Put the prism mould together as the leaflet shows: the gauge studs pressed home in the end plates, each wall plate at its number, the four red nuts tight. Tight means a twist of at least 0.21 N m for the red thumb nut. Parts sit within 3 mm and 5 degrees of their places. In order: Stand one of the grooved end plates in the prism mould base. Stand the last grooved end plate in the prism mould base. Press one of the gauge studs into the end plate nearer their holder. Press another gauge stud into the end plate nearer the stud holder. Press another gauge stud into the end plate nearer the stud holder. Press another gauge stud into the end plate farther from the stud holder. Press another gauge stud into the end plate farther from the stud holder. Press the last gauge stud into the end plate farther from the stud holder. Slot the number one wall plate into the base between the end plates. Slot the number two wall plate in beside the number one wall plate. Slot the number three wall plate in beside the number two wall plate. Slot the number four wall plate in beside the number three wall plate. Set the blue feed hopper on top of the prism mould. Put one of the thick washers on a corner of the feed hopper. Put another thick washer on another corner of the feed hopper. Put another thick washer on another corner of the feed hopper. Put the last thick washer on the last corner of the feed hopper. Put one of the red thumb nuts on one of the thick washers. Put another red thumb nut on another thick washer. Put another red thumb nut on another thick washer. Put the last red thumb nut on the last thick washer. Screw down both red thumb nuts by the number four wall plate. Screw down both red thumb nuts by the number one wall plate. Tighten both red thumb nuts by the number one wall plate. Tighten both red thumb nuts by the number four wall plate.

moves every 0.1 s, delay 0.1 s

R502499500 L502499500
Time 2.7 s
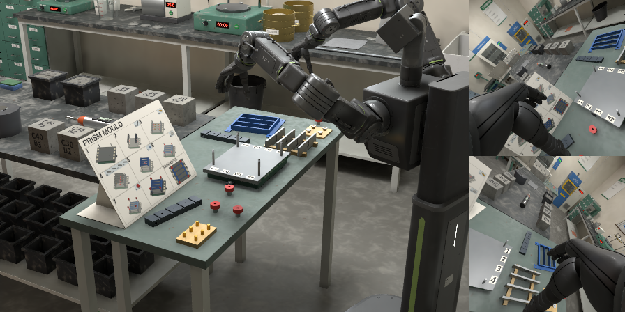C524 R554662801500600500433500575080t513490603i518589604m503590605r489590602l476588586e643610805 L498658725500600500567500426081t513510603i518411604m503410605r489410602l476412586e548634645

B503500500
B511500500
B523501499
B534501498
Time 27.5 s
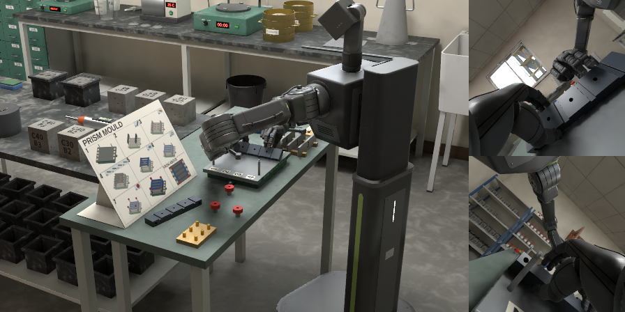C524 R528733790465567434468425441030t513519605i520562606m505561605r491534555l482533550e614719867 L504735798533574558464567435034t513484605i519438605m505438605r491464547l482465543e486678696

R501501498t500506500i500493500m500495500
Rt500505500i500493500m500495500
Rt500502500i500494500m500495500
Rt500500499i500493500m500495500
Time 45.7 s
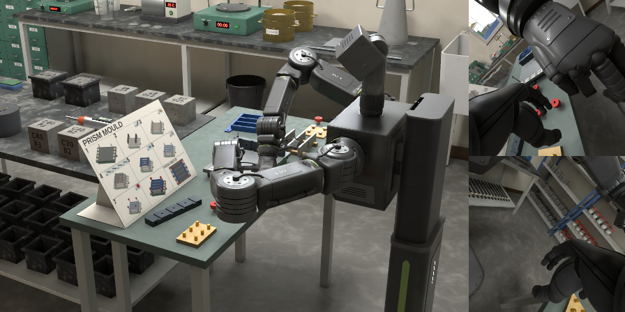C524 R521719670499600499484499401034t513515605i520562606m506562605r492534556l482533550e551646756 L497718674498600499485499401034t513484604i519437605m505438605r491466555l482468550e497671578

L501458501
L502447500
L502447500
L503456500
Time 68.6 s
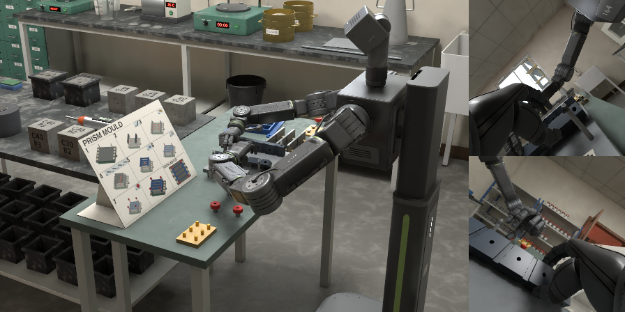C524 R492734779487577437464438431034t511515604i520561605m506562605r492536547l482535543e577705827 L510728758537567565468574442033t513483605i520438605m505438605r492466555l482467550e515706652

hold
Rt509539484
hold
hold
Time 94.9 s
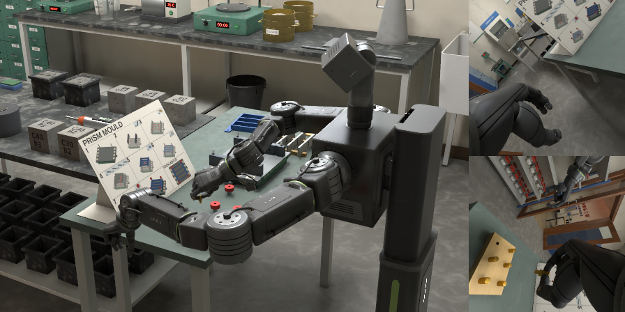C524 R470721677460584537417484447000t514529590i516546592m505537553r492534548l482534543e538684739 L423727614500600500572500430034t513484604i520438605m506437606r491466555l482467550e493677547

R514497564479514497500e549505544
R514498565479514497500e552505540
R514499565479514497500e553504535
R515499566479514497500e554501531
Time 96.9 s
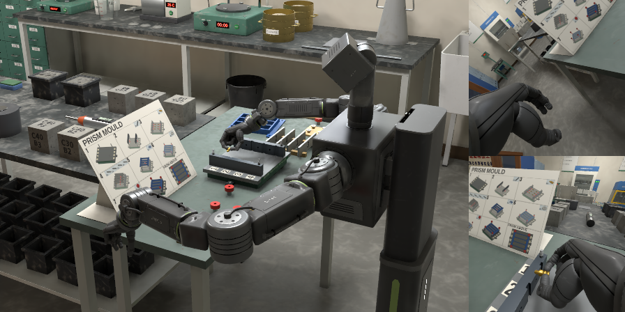C524 R491731777470580448412497547000t514529590i516546592m505537553r492535547l482535542e596689768 L423727615500600500572500430034t513484604i520438605m506437606r491466555l482467550e493677547

R500523502e493508498
R499514498
R499507497500501500500
R500502498
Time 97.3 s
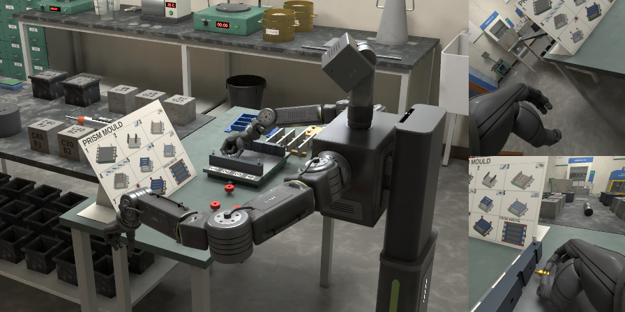C524 R491738777469578445413500549000t514529590i516546592m505537553r492535547l482535542e595692767 L423727615500600500572500430034t513484604i520438605m506437606r491466555l482467550e493677547

R501500499
hold
Rt503512494r499501500
hold
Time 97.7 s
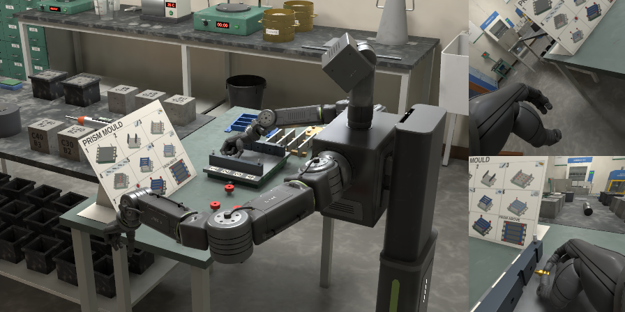C524 R491738777469578445413500549000t514529590i516546592m505537553r492535547l482535542e595691767 L423727615500600500572500430034t513484604i520438605m506437606r491466555l482467550e493677547

R500499499500501500500
R500499499500502500500
R499499498500504499500
R498499497501505499500
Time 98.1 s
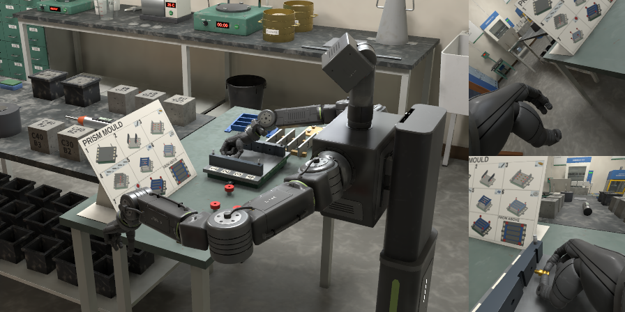C524 R490738777468578446414500551000t515529590i516546592m505537553r491536547l482535542e595691768 L423727615500600500572500430034t513484604i520438605m506437606r491466555l482467550e493677547

R498499495501504500500
R498499495500503500500
R499499495500502500500
R499499496
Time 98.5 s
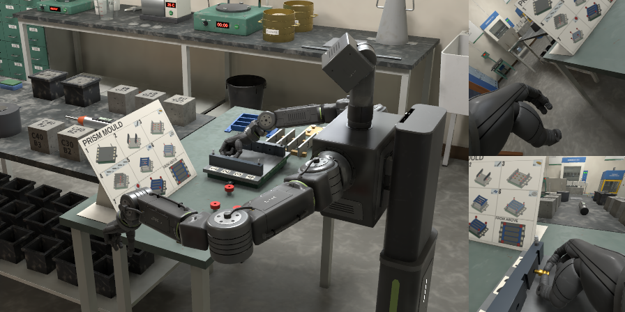C524 R489738776466578448416500555000t515529590i516546592m505537553r491536547l482535542e595690768 L423727615500600500572500430034t513484604i520438605m506437606r491466555l482467550e493677547

R499499496
hold
hold
hold
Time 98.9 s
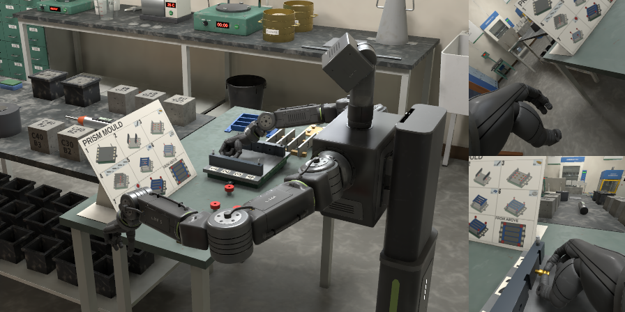C524 R489738775466578448417500555000t515529590i516546592m505537553r491536547l482535542e595690768 L423727615500600500572500430034t513484604i520438605m506437606r491466555l482467550e493677547

Rt503514492i503487492
Rt504520488i504482487
R499499498t504520487i505482486
R499499497t504522486i505481485
R498499495
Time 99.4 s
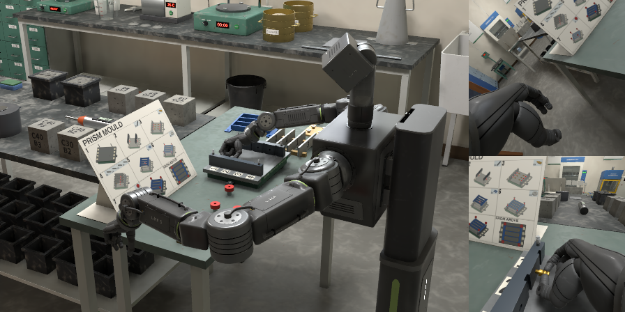C524 R489738775466578448417500555000t515529590i516545592m505537553r491536547l482535542e595690768 L423727615500600500572500430034t513484604i520438605m506437606r491466555l482467550e493677547

R498499494
R497499492
R497499491
R497499491
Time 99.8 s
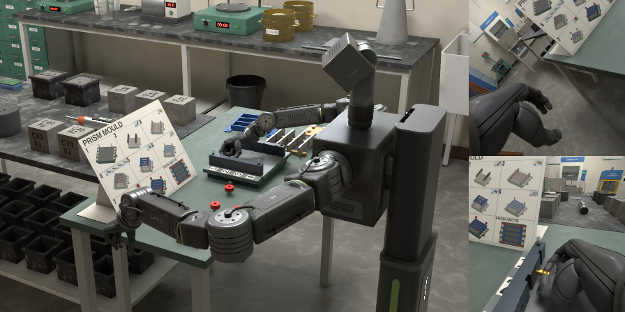C524 R489738774466578448417500555000t514529590i516546592m505537553r491536547l482535542e595690768 L423727615500600500572500430034t513484604i520438605m506437606r491466555l482467550e493677547

R497499492
hold
hold
hold
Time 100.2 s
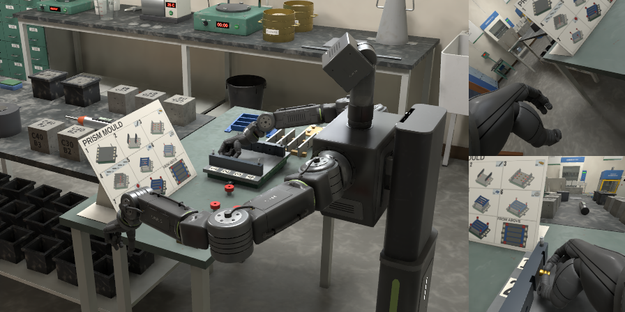C524 R488738773466578448417500555000t514530590i515546592m505537553r491536547l482535542e595690768 L423727615500600500572500430034t513484604i520438605m506437606r491466555l482467550e493677547

R500499498
R501499500t504516490i504484489
Rt501506497i501494497
R501499500t500499500i500501500
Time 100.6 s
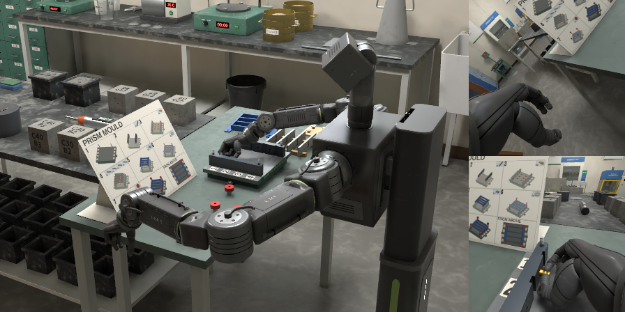C524 R488738773466578448417500555000t514529590i515546592m505537553r491536547l482535542e595690768 L423727615500600500572500430034t513484604i520438605m506437606r491466555l482467550e493677547

Rt500499500
Rt500498500i500502500
Rt500498500i500502500
Rt500494500i499507499m500500501r500499501l500499501
Rt500493500i499509499m500499505r500499504
Rt501496500i499506499m500500505r500499503l501498504
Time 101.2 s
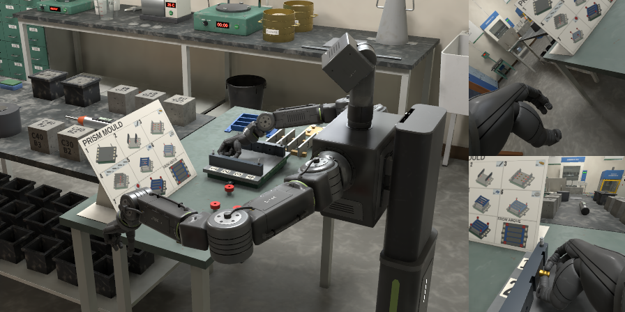C524 R488738773466578448417500555008t513524590i515552592m505537553r491535548l481535543e595690768 L423727615500600500572500430034t513484604i520438605m506437606r491466555l482467550e493677547

Rt501500500m500500505r500499505l500499503
Rm500500505r500499504l501499505
Rr500499504
Rr500500502l501500503
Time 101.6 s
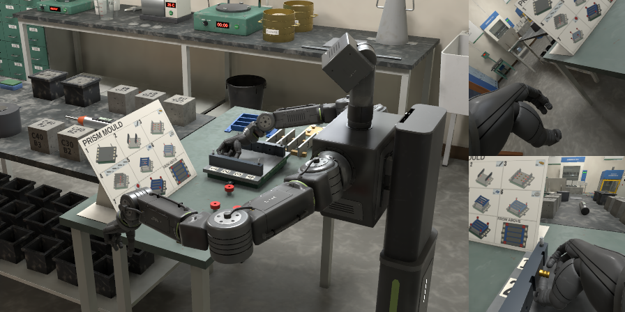C524 R488738773466578448417500555011t514522590i514556591m505537560r491534553l482533548e595690768 L423727615500600500572500430034t513484604i520438605m506437606r491466555l482467550e493677547

Rm500500501r500500501
Rm500500501r500500501l500500501
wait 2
R502494501
R503487502
R503477499503498501500
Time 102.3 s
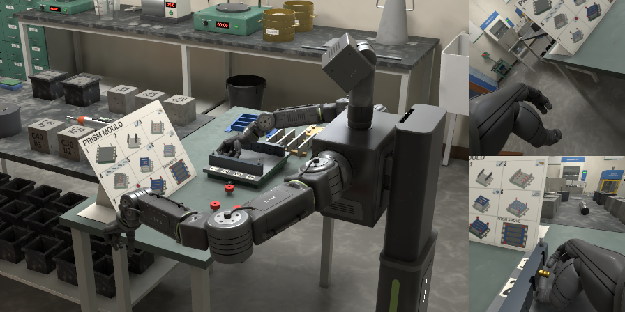C524 R488737774466578448417500555011t514523590i514556591m505537562r491534556l482533550e596689768 L423727615500600500572500430034t513484604i520438605m506437606r491466555l482467550e493677547

R503470493506496501500
R500466483511493501500
R497466472515490502500
R494471462518487502500
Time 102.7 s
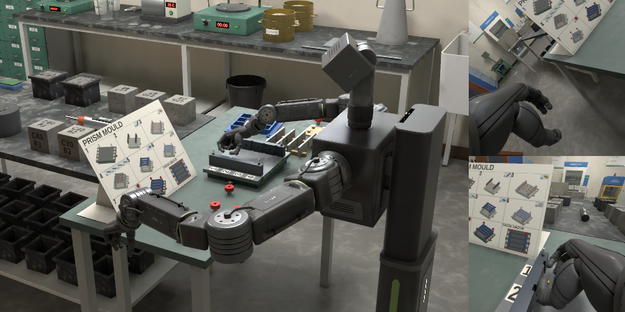C524 R489728771468582453414495551011t514523590i514556591m505537562r491534556l482533550e597685769 L423727615500600500572500430034t513484604i520438605m506437606r491466555l482467550e493677547

R493478455520486502500
R492486450521485502500e490491501
R492492447521485503500
R491496445521485503500
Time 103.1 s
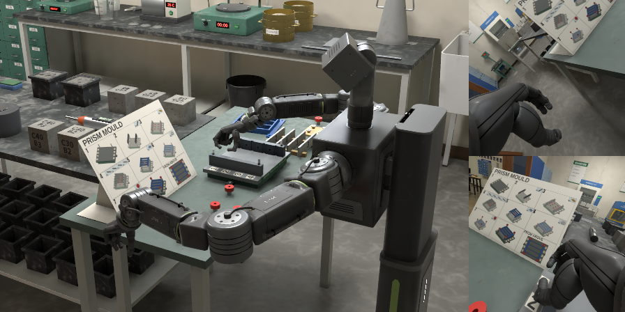C524 R486721757472591468407483534011t514523590i514556591m505537562r491534556l482533550e595682769 L423727615500600500572500430034t513484604i520438605m506437606r491466555l482467550e493677547

R491498444520485503500
R491499445520486502500
R491499445521486502500
R492499445521486502500
